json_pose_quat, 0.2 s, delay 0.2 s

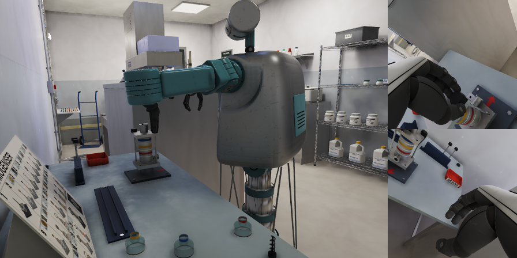R 420 -128 258, 0 0 -100, 70 71 0, 38, tips 14 20 124, 24 73 125, 7 73 125. L 369 242 207, 0 1 -100, -70 71 1, 19, tips 15 -31 123, 24 -65 125, 6 -65 125. Base. Camera -372 1018 393, 56 -81 -18, -82 -57 -3
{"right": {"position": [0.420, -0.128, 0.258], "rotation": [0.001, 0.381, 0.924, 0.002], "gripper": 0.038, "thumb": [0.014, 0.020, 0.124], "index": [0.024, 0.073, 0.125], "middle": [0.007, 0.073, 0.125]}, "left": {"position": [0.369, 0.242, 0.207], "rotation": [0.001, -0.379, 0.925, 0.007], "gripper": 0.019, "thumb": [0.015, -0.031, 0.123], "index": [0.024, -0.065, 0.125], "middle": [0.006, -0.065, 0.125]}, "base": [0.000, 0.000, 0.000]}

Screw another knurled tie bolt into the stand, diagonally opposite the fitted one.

{"right": {"position": [0.421, -0.128, 0.258], "thumb": [0.015, 0.020, 0.124]}, "left": {"position": [0.371, 0.240, 0.208], "rotation": [0.001, -0.225, 0.974, 0.002], "gripper": 0.001, "thumb": [0.019, -0.059, 0.113], "index": [0.022, -0.051, 0.121], "middle": [0.006, -0.052, 0.120]}}
